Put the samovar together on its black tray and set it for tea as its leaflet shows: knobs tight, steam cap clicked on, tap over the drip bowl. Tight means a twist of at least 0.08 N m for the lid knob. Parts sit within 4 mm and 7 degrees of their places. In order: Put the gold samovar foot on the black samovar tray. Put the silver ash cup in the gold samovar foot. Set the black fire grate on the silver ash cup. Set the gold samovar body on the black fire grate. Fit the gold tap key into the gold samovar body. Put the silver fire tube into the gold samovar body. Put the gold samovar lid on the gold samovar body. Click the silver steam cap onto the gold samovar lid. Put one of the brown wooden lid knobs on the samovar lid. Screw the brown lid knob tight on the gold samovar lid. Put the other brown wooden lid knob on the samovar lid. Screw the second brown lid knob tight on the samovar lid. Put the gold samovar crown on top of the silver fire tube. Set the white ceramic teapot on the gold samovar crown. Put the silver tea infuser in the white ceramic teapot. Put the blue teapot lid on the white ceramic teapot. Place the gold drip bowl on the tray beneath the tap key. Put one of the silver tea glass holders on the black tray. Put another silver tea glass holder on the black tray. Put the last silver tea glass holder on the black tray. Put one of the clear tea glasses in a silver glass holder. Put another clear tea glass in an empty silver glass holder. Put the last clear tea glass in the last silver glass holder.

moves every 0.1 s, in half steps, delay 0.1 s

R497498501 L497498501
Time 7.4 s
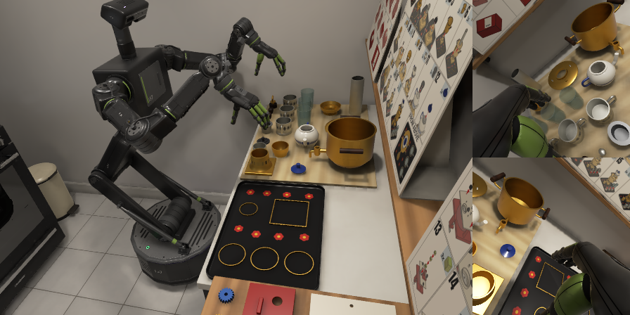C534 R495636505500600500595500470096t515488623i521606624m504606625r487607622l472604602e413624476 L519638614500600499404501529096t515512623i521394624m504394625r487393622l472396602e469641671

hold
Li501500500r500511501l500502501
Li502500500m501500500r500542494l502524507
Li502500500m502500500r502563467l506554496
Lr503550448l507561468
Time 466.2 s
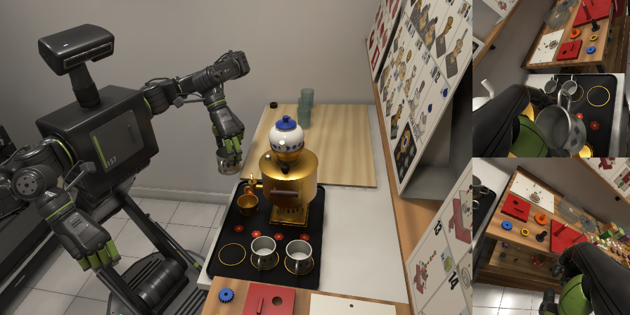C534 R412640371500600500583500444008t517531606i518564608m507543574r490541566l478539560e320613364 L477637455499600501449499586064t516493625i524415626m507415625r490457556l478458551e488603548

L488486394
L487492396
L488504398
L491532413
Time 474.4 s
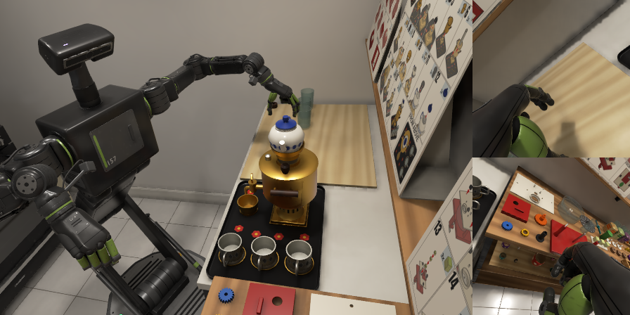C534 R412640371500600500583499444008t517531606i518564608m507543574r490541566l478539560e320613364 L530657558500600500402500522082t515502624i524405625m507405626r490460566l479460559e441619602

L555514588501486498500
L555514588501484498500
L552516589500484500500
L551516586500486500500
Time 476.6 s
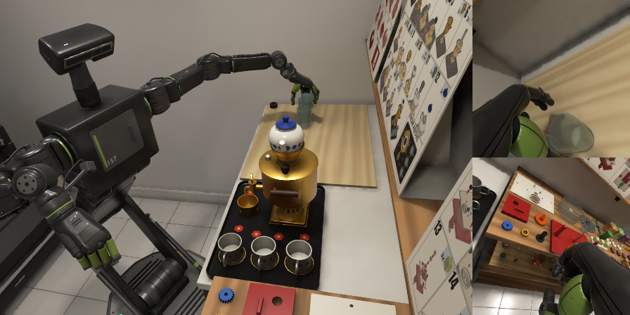C534 R412640371500600499583499444008t517531606i518564608m507543574r490541566l478539560e320613364 L555669600500600500400500499082t515502624i524405625m507405626r490460566l479460559e456617594

L497548497
L499536497498500499500
L498520499
hold
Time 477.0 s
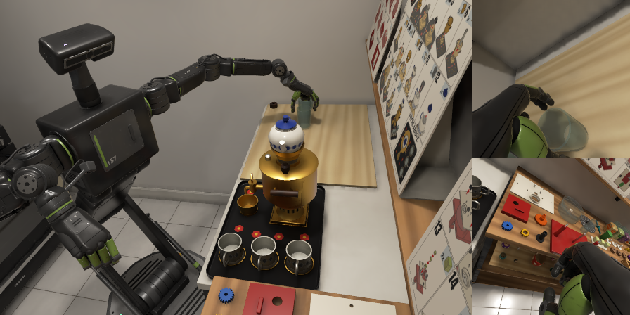C534 R412640371500600499583500444008t517531606i518564608m507543574r490541566l478539560e320613364 L555679599500600499400500499082t515502624i524405625m507405626r490460566l479460559e457618594

hold
Lt500494500i500505500m500505500
hold
Lt500494500i500505500m500505500
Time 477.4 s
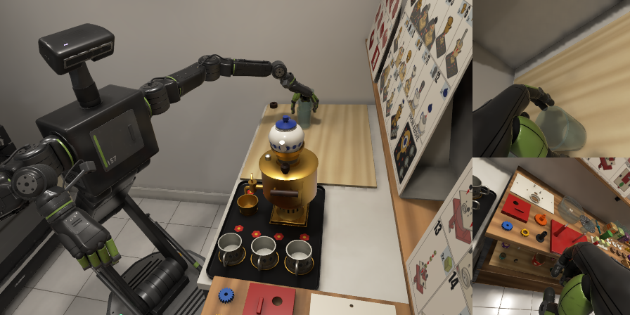C534 R412640371500600500583500444008t517531606i518564608m507543574r490541566l478539560e320613364 L555679599500600499400500499074t515497624i524409625m507409626r490460566l479460559e457618594

Lt500494500i500505500m500505500
Lt500494500i500505500m500505500
Lt500495500i500505500m500505500
Lt500495500i500505500m500505500
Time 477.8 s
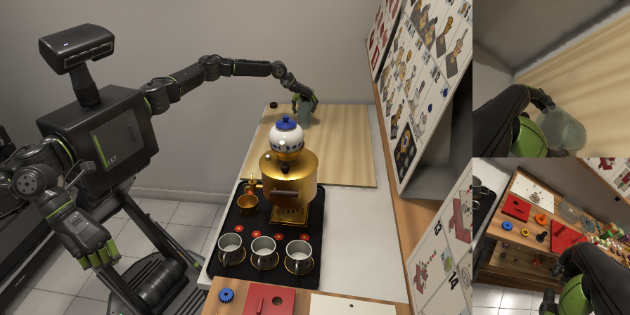C534 R412640371500600499583500444008t517531606i518564608m507543574r490541566l478539560e320613364 L555679599500600499400500499063t515491624i524414625m507414626r490460566l479460559e457618594

Lt500495500i500501500m500505500
Lt500497500i499501500m500501499
Lt500491500i499504500m500503499r500500498l500500499
Lt501486499i499507500m500506499r500500497l500500497
Lt501485499i500508500m500507499
Lt501485499i500508500m500508499r500500497l501500498
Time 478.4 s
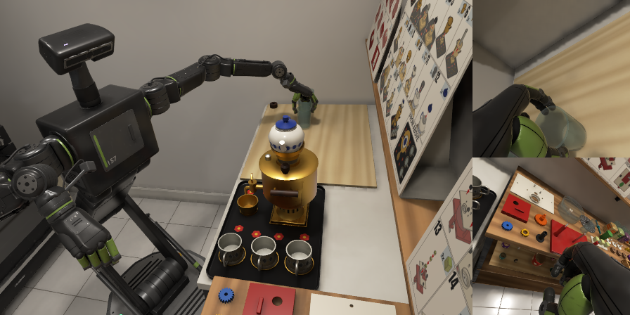C534 R412640371500600499583500444008t517531606i518564608m507543574r490541566l478539560e320613364 L555680599500600499400500499058t515489624i524416625m507416625r490460563l479460556e457618594

Lr500500497l501499498
Ll500499498
Li499508499r500500497l500500498
Ll500500498
L499494497r500499497l500500498
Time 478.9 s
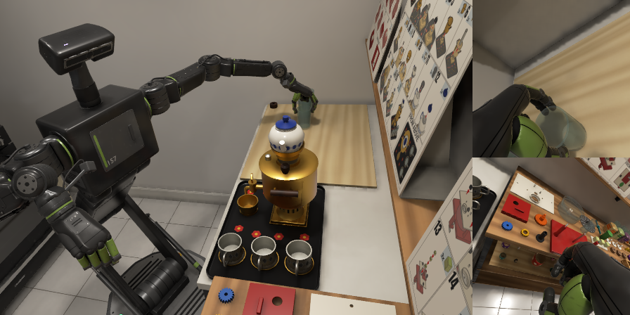C534 R412640371500600499583500444008t517531606i518564608m507543574r490541566l478539560e320613364 L555679599500600499400500499058t515489625i524417625m507416625r490460559l479460554e457618594

L499480488
L499464473l500499498
L498454445r499499499
L497450418
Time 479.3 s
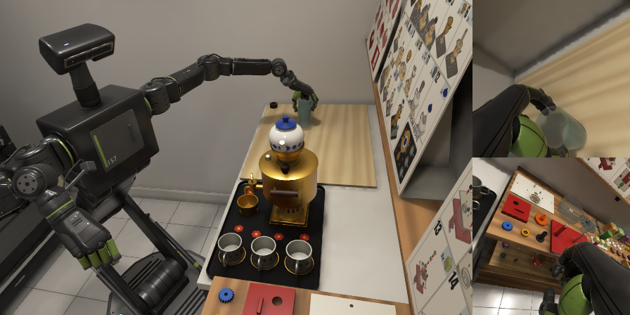C534 R412640371500600499583500444008t517531606i518564608m507543574r490541566l478539560e320613364 L555674593500600499400500499058t515489625i524417625m507416625r490459557l478459551e455617595

L497448403
L499450399r500499499
L500452397
L499454399
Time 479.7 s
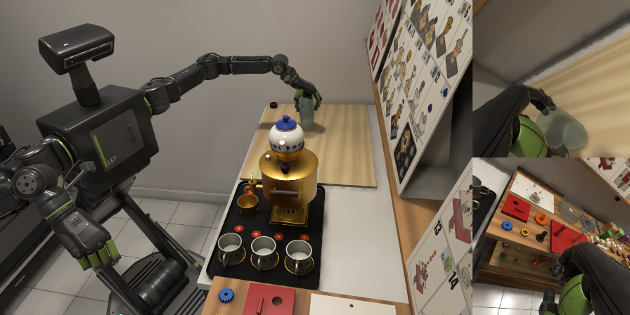C534 R412640371500600500583500444008t517531606i518564608m507543574r490541566l478539560e320613364 L554665575501600499400501499058t515489625i524417625m507417625r490458556l478459551e456617594

L498452396
L495452397
L495452397502500501500
L495452397
